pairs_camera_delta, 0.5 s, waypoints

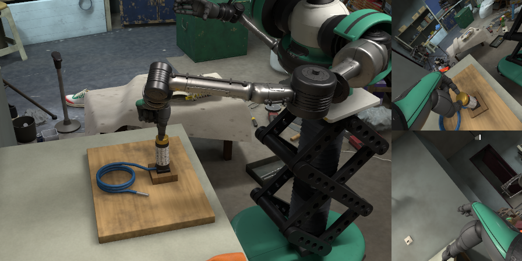R -17 -426 1655, -45 46 -76, -84 -52 17, 96, tips 15 -12 123, 21 106 124, 4 106 125, -13 107 122, -28 104 102. L -89 5 1196, 1 86 52, 24 50 -83, 6, tips 12 -32 123, 16 -61 124, 7 -45 64, -10 -43 57, -22 -41 52. Base. Camera 1583, 0 -86 -52

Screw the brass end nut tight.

R: position x=+1 y=+0 z=-1 | L: position x=+3 y=+7 z=+3 rotation rx=-0.5 ry=-47.4 rz=-29.0 grip=+21 thumb thumb_x=+3 thumb_y=+14 thumb_z=+1 index index_x=-1 index_y=-16 index_z=+1 middle middle_x=-1 middle_y=+1 middle_z=+10 ring ring_x=+0 ring_y=+1 ring_z=+7 little little_x=+1 little_y=+3 little_z=+8 | base forward=+0 left=+0 turn_left=+0.0
